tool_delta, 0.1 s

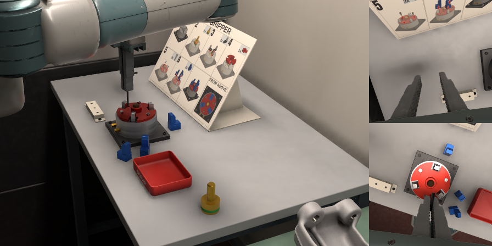R -150 575 1267, 0 100 0, 60 0 -80, 4. L -179 588 1539, 0 100 0, 36 0 -93, 39. Base. Camera 735, 1 48 88, 100 -1 0

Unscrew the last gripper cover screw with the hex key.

R506505501500500564496 L500500500 B500500500
